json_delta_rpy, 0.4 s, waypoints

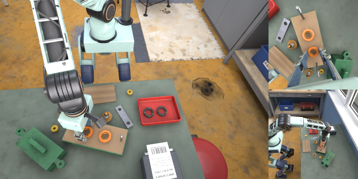R 577 -81 60, 1 0 -100, 94 -34 0, 46. Base. Camera 798 14 660, -53 15 -84, 13 99 9

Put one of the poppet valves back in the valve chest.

{"arm": {"position": {"x": 0.0, "y": 0.0, "z": -5.8}, "rotation": {"roll": -0.4, "pitch": 0.2, "yaw": 0.5}, "grip": 0.42}, "base": {"forward": -0.4, "left": 0.1, "turn_left": 0.0}}
